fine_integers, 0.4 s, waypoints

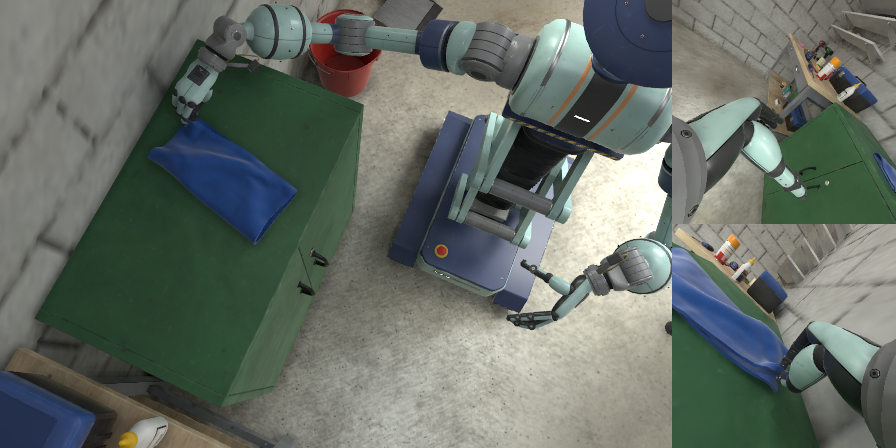R 410 -800 930, 48 -24 -84, 86 -6 51, 0, tips 15 39 122, 16 57 124, 7 45 63, -10 43 56. L 479 27 927, 7 -93 -36, -97 -14 19, 96, tips 15 12 123, 21 -106 124, 4 -106 125, -13 -107 122. Camera 784 -255 2058, -24 -11 -96, -40 91 -1
41010,-80007,93044,19474,17174,2822,0,1505,3913,12243,1610,5691,12423,661,4474,6270,-1005,4280,5595,47923,2669,92667,16417,-12474,9329,9600,1501,1195,12310,2111,-10563,12425,397,-10617,12531,-1256,-10692,12153

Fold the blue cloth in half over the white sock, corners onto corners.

41444,-80037,93256,19449,17179,2824,15,1569,4497,12049,1709,5016,12197,657,4483,6274,-1004,4278,5569,47927,2677,92664,16404,-12479,9347,9600,1500,1195,12310,2112,-10563,12425,397,-10616,12531,-1257,-10692,12153
